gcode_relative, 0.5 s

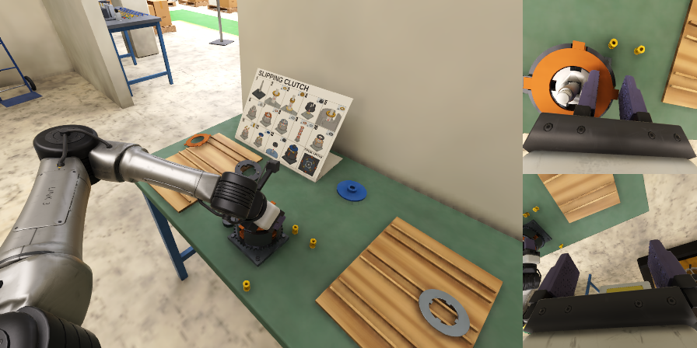R 533 1 436, 0 0 -100, 0 -100 0, 94. L 433 402 128, 57 9 -81, 24 -97 7, 29. Base. Camera 203 72 614, 39 65 -65, 86 -52 0

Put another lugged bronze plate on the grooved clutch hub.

T2 G91 G1 X0.2 Y1.6 Z-2.3 A-0.2 B0.0 C0.0 S44.4
